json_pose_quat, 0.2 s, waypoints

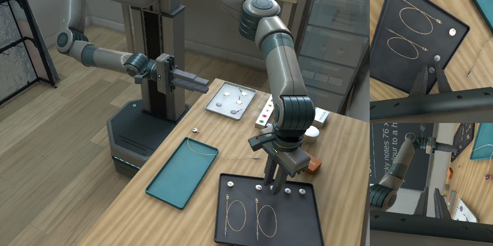R 385 498 144, 0 100 0, 0 0 -100, 16. L 563 793 28, 0 0 -100, -55 -84 0, 22. Camera 1120 831 721, -65 -36 -67, -48 88 0
{"right": {"position": [0.385, 0.498, 0.144], "rotation": [0.707, -0.708, -0.001, -0.002], "gripper": 0.016}, "left": {"position": [0.563, 0.793, 0.028], "rotation": [0.002, -0.959, 0.285, 0.000], "gripper": 0.022}}

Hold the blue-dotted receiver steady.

{"left": {"position": [0.564, 0.792, 0.018], "rotation": [0.001, -0.960, 0.281, 0.001]}}
